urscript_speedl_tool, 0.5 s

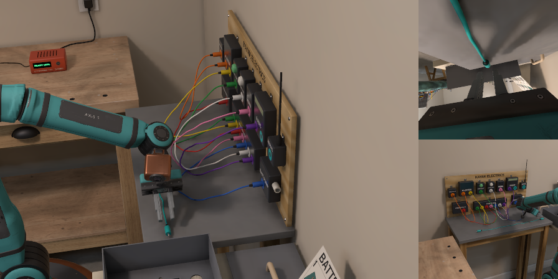R -147 1049 1325, 15 57 -81, 98 0 18, 22. Camera 1088, -2 52 85, 100 3 0

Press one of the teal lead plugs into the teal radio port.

speedl(in_tool([0.007, -0.001, 0.022, 0.00, 0.00, 0.00]), a=5)
rq_move(205)
